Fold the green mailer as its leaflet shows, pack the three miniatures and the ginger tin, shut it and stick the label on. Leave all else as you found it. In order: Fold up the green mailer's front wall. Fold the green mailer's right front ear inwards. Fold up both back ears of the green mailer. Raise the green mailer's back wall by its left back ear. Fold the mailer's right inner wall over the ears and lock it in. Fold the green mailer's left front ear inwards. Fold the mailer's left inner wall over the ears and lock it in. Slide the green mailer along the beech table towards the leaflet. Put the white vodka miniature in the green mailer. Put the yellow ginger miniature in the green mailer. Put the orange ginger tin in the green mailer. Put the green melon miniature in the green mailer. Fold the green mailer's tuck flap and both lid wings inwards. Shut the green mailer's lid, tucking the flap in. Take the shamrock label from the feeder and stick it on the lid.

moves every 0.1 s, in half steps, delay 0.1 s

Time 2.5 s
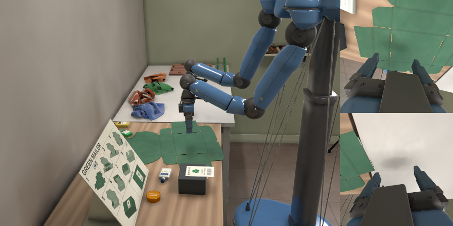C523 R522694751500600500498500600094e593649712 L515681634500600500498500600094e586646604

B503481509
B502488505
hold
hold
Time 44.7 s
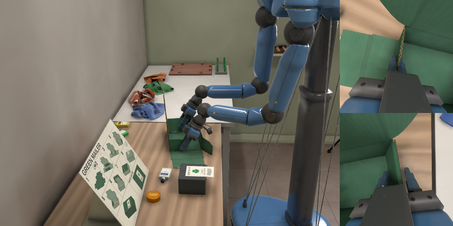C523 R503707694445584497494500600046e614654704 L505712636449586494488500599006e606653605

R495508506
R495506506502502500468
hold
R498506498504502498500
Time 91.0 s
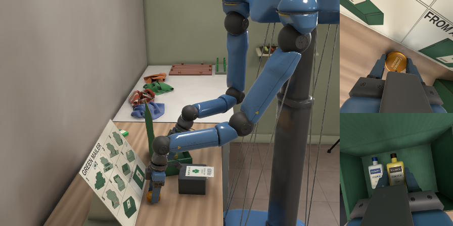C523 R489707612454588490480500598045e576654670 L474713541480598495479500598056e563642558

R500514500
hold
hold
R502500500500500500511
hold
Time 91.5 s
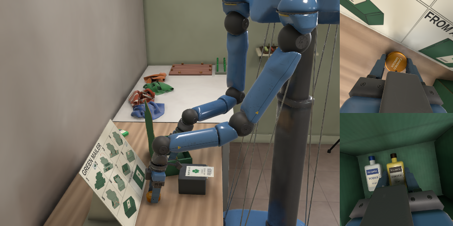C523 R489711612454588490479500598045e576654670 L474713541480598495479500598056e563642558

hold
hold
R500494500 L500494500
R500472500 L500470500
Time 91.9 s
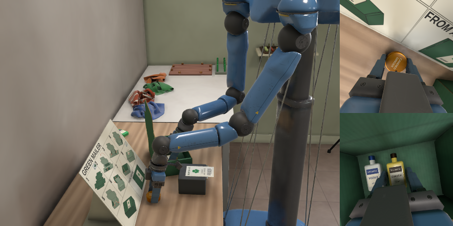C523 R489711612454588490479500598056e576654670 L474713541480598495479500598056e563642558

R500444500 L500444500
R500426502 L502426500
R499420506 L506416503
R497424528500506500500 L521416510
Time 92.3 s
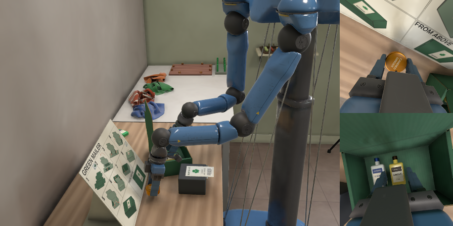C523 R489701612454588490479500598056e576654670 L474702541480598495479500598056e564643558

R492434557500512498500 L542426521
R489462589500518498500 L573454536
R486486611500522498500 L597482548
R487496621500524498500 L604496563
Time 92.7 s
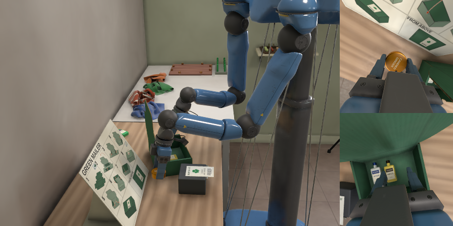C523 R487687624455589493487501599056e578654671 L483687545480598495479500598056e572647561

R487498623500526496500 L593500576
R483500623500528496500 L559504593
R474500618500528498500 L523504609
R456506612500528496500 L490504616
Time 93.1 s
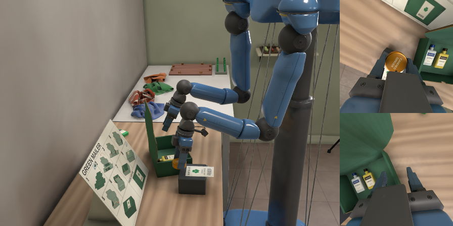C523 R485686650457590501506502600056e584654671 L502686562479598495479501598056e590653566

R435508602500528496500 L470502613
R413512579500530496500 L460502612
R397514558500530496500 L460504610
R389514543500526496500 L465518599
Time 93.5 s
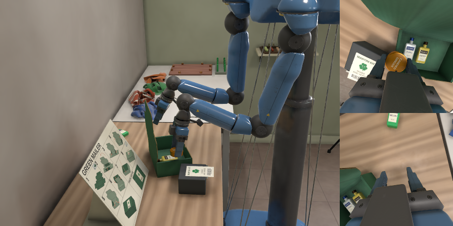C523 R471688672461591509527502596056e572654668 L497686586480598495479501598056e584651572

R386514536500526498500 L472536579
R384514532500526498500 L483552546
R384514530500524498500 L494562517
R388514528500524498500 L500560504
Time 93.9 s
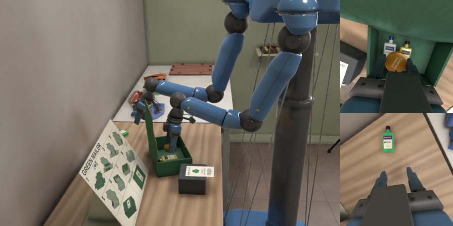C523 R450691680465592516544501590056e546650669 L491692603480598495479501598056e577648578

R399512526500522498500 L502548500
R419510520500518498500 L502534500
R442506516500512500500 L502526500
R469502509500506500500 L502514500
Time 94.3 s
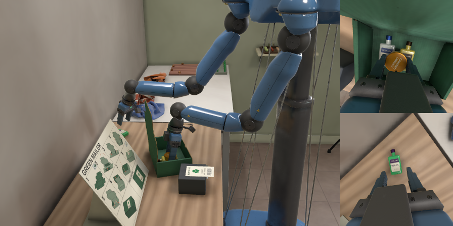C523 R425695687471593522560500580056e522638671 L491705604480598495479500598056e578648578

hold
hold
R500498498500500502500
R498500498500500502509 L500500498500500500511
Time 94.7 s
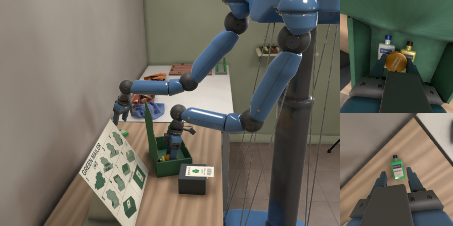C523 R422695688472593522562500578056e518635671 L491707604480598495479500598056e578648578

hold
R500500500
hold
hold
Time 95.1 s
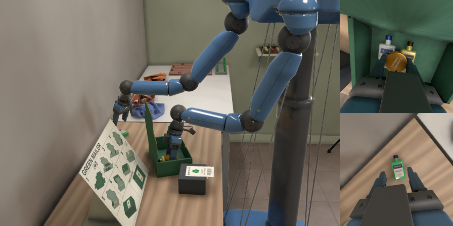C523 R421695688471593522562500578060e518635671 L491707604480598495479500598056e578648578

hold
R502502500 L500494500
R502520502500498500500 L500472500
R500536504500494500500 L500446500
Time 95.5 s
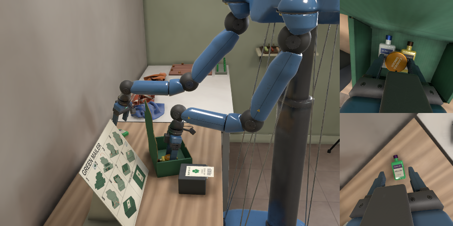C523 R421695688471593522562500578065e518635671 L491706604480598495479500598067e578648578

R499542506500494500500 L500428496500502502500
R500542504500496500500 L502422484500508504500
R502540502500496500500 L509436455501524506500
R500534500 L514458427501540510500
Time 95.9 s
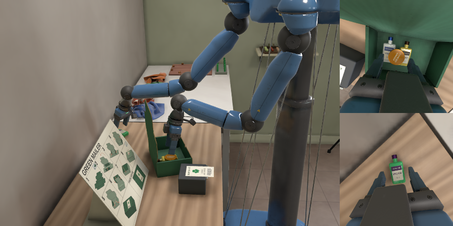C523 R421704689471593521559500581065e517634672 L491692602478597496482500598067e578649577

R500532498 L517476413501548512500
R500528498 L515484411501548514500
R502516500 L513488413501548514500
R500504500 L507488414499548514500
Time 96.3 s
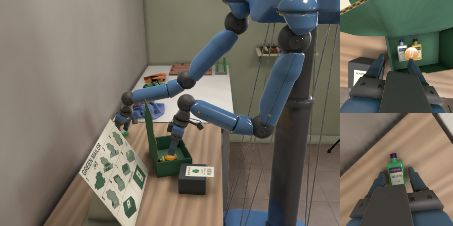C523 R421712689471593521558500581065e514632672 L494685585470595506516499599067e588652570

L501486414498548516500
L497486413500550516500
L489488414501550514500
L483488414499548514500
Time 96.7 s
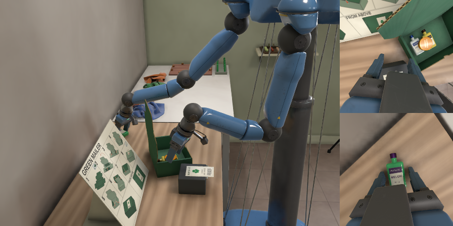C523 R421712689471593521558500581065e514632672 L495682566463591520551502586067e592653564

L481488414499548514500
L479488415501548514500
L477488415501548514500
L478488419499546514500
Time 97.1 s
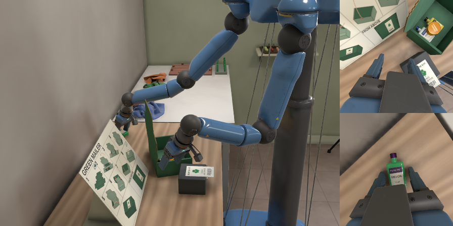C523 R421712689471593521558500581065e514632672 L491680549463587532575508565067e583650556

L483490432499538512500
L487492448499530510500
L493494473
L499498492500504502500
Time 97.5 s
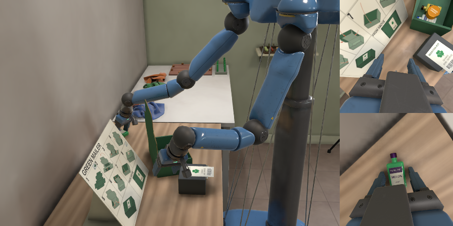C523 R421712689471593521558500581065e514632672 L487677531467583545592517536067e573645545

hold
hold
hold
hold
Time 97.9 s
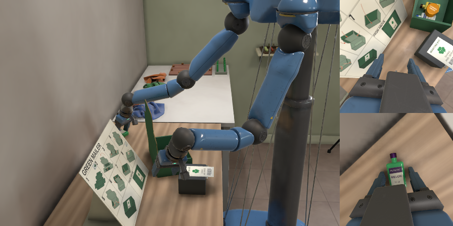C523 R421712689471593521558500581065e514632672 L486677530468583545592517534067e572644544

L498500502
hold
hold
hold
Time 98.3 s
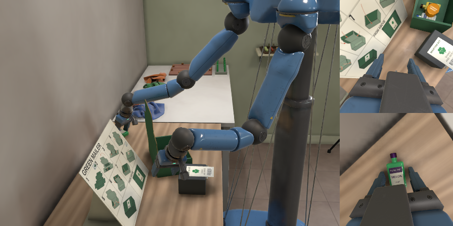C523 R421712689471593521558500581065e514632672 L486677531468583545592517534067e572644545

R502500500500500500476
hold
hold
R500498500
hold
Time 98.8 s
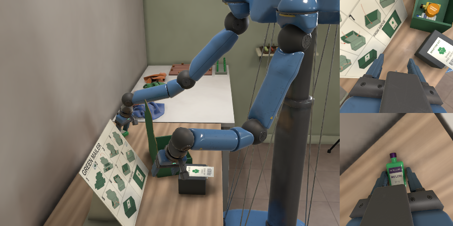C523 R422712689471593521558500581047e514632672 L486677531468583545592517534067e572644545

hold
hold
R500498500500500500495
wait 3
R500470500
R502440500
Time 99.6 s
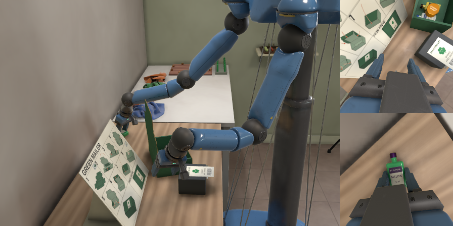C523 R421712689471593521558500581045e514632672 L486677531468583545592517534067e572644545

R517422496500496500500
R539420490500490500500
R571440479500484500500
R598466470500478500500
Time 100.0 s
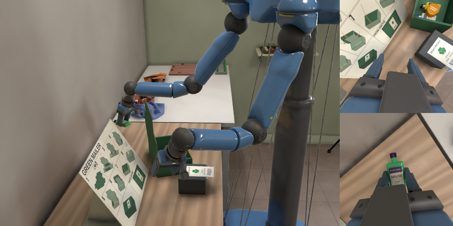C523 R427695687469593519554501584045e523639671 L486677531468583545592517534067e572644545

R612480468500474500500
R618484466500472498500
R620486464500472498500
R619486462500472500500
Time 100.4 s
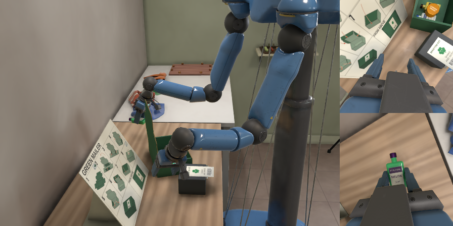C523 R452690680466593513536500593045e547650670 L486677531468583545592517534067e572644545

R615486456500470500500
R611486443500468498500
R591490423500468498500
R569494403500468500500
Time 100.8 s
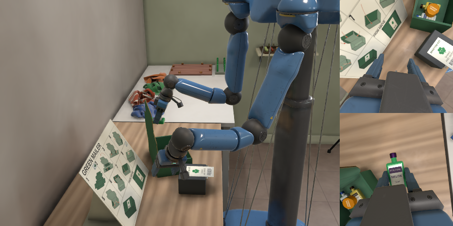C523 R476687668464593505514500599045e572654669 L486677531468583545592517534067e572644545

R542498388500470500500
R521502380498470498500
R511506378498472498500
R510512384498474500500
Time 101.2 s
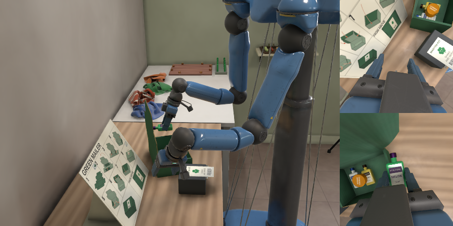C523 R484686644464593497492500600045e579654670 L486677531468583545592517534067e572644545

R507534412498480500500
R505560448498488500500
R503572476
R501572492
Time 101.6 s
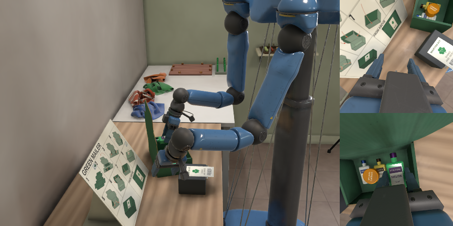C523 R486696628465593493479500598045e576654669 L486677531468583545592517534067e572644545

R500562500
R500550500
R500540500
R500528500
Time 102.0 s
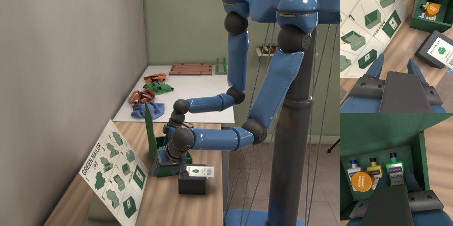C523 R486709627465593492479501598045e577654670 L486677531468583545592517534067e572644545

R502514500
R502504500
hold
hold
R500500500500500500511 L500500500
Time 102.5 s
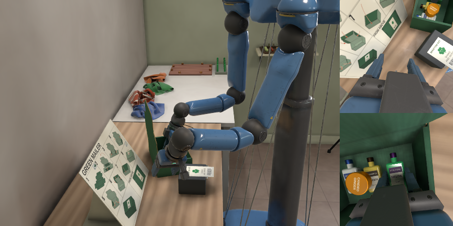C523 R486712627465593492479501598045e577654670 L486677531468583545592517534067e572644545

hold
hold
hold
R500490500
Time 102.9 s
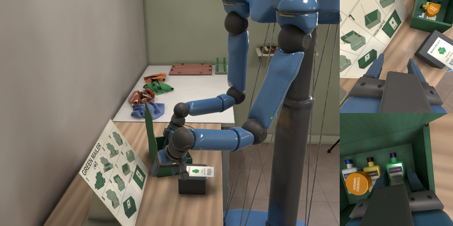C523 R486712627465593492479501598056e577654670 L486677531468583545592517534067e572644545

R500470500
R500450500
R500438500
R500434500
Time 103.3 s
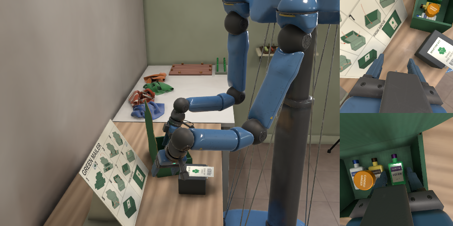C523 R486704627465593492479501598056e577654670 L486677531468583545592517534067e572644545

R500434500
R500448500
R500474500
hold
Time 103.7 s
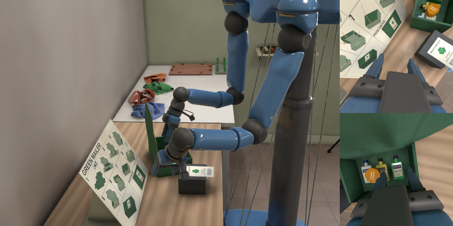C523 R486691627465593492479501598056e575654669 L486677531468583545592517534067e572644545

R500502500
hold
R500500500
hold
R500496500 L500496500
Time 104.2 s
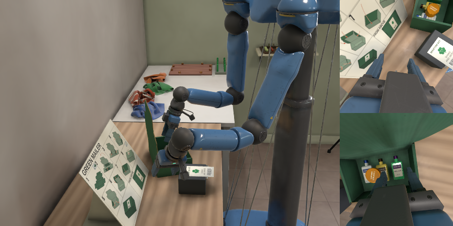C523 R486691627465593492479501598056e575654669 L486677531468583545592517534067e572644545

R500484500e500484500 L500482500e498484500
R500468500e500466500 L500468500e498466500
R500460500e500458500 L500460500498500500500e500458500
R502464500e500462500 L502464500e500462500
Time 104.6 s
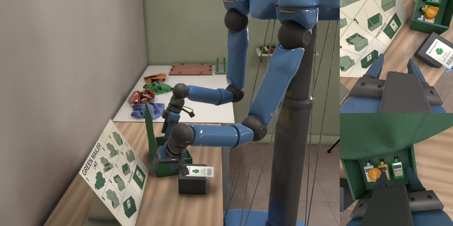C523 R486686627465593492479501598056e575651669 L486672530468583545592517534067e572641544

R500476500e500476500 L502476500e500476500
R500492500
L500500500
hold
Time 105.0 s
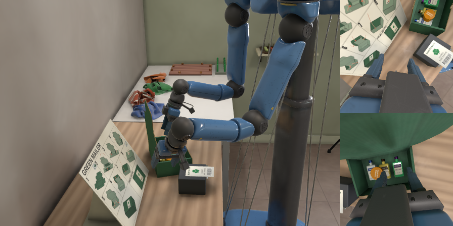C523 R486683627465593492479501598056e575645669 L486668531468584544592517534067e572635545

hold
hold
B498499496
B493494483
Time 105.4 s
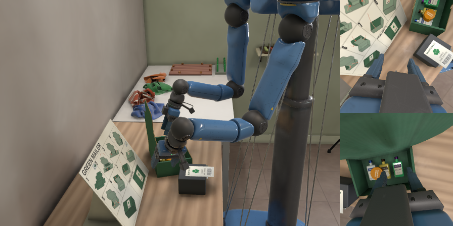C523 R486683627465593492480501598056e575646669 L486668531468584544592517534067e572635545

B486489465
B481485453
B479484450
B482486458
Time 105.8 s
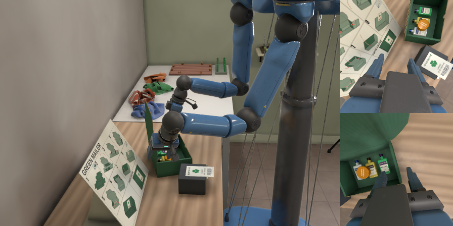C523 R490683643465593496489500599056e583646677 L481669547472583548595517526067e569635554

B490491474
hold
hold
hold
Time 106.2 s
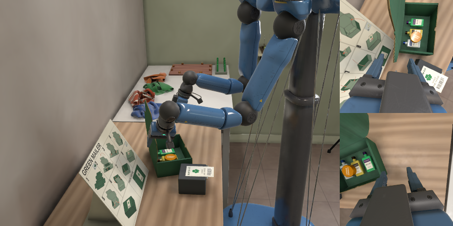C523 R497682662464593498497501600056e592646686 L480667567476584549597518517067e567635564

hold
hold
hold
L503496506500500500500
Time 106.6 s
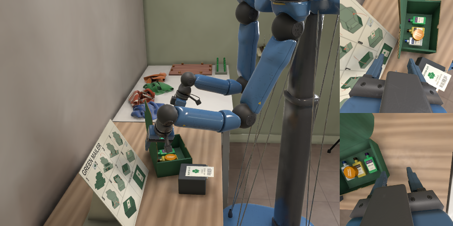C523 R496683659464593498497500600056e591646685 L479668564476584549597517518067e566635563

hold
hold
hold
R490490495491510489482 L504500482504498484471
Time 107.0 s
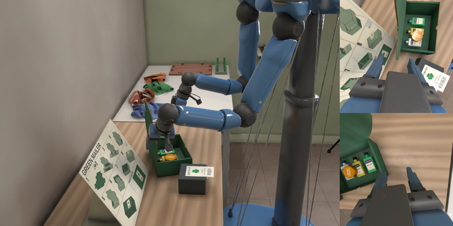C523 R496683659464593498497501600056e591646685 L479668565476584550597517518067e566635563

R483480490480520480500 L507498471505496472500
R475474487475524473500 L501498486505496474500
R471472485473526469500 L497502512504498482500
R470470483473528469500 L493502529
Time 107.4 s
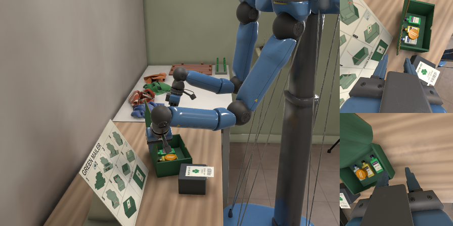C523 R492678657478597488513515598041e581645682 L480668561489585552598500520039e560631560

R472470481473528471500 L492500541
R474468483471528471500 L491498545
R474466483471528471500 L494498542
R472466483471528471500 L497500524
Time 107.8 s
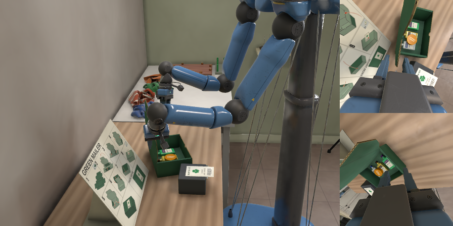C523 R485671653496595470539529587038e564642681 L478669570490585552598499520038e559631563

R470468481473528471500
R470468481473528469500 L498500500
R470466481471528469500
R468464483471528471500
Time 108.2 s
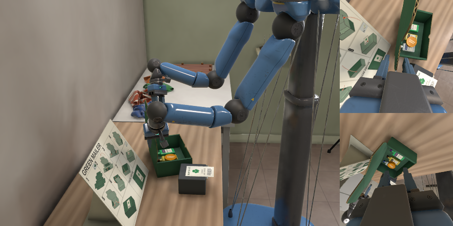C523 R479664649509586450564534569038e551637682 L477669572490585552598499520038e559631564

R468464483473526473500
R468464483473528471500
R468464483473528471500
R466464482471528471500
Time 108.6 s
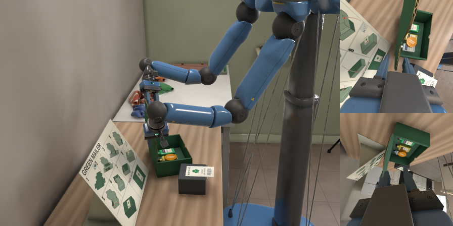C523 R471656645514570430583530547038e542632685 L477669572490585552598499520038e559631564

R466464482473528471500
R469468487476524475500
R477474490480520478500
R488484485493512475500
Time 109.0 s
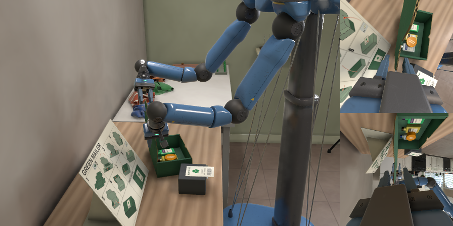C523 R464649642512552416595518524038e537628687 L477669572490585552598499520038e559631564

R498494478503504474500
R505500468504500478500
R508504463504500484500
R508506461
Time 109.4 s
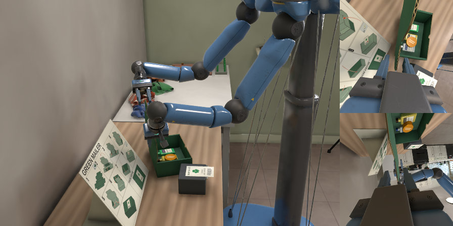C523 R464648636518550415598500521038e533625686 L477669572490585552598499520038e559631564

R510506463
R510508463
R508508463
R510508463
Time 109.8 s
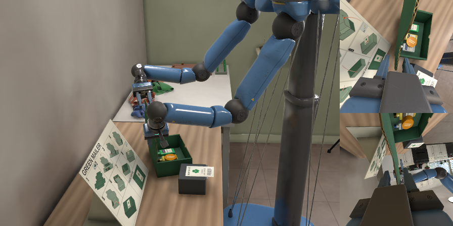C523 R465650627519550416598499521038e534626682 L477669572490585552598499520038e559631564

R508506467
R504504478
hold
hold
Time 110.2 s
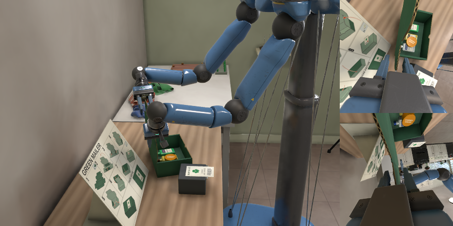C523 R467651621519550416598499521038e535627679 L477669572490585552598499520038e559631564

hold
hold
hold
R502498502 L502498500
hold
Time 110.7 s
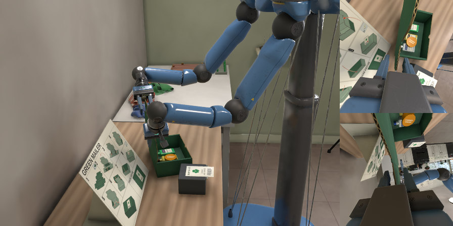C523 R467651622519550415598499521038e535627679 L477669572490585552598499520038e559631564

hold
hold
R500498500500500500462 L500500500500498500462
hold
hold
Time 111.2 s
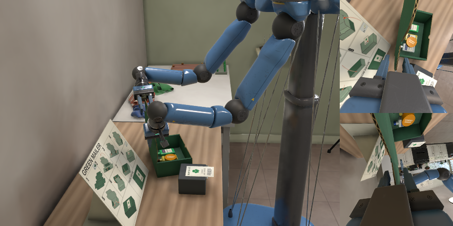C523 R467651622519550415598499521038e535627679 L477669572490585552598499521038e559631564

hold
hold
hold
hold
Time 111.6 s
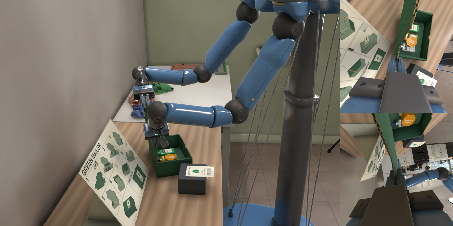C523 R467651622519550415598499521007e535627679 L477669572490585552598499521006e559631564

hold
R502500502497500508500
R506500503496500522500
R510502503492500535500
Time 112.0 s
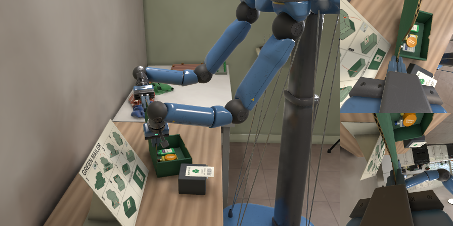C523 R467651622516550415598503521006e536627679 L477669572490585552598499521006e559631564

R510502503489500543500
R510504503489500547500
R510504503489498549500
R508506503489498549500
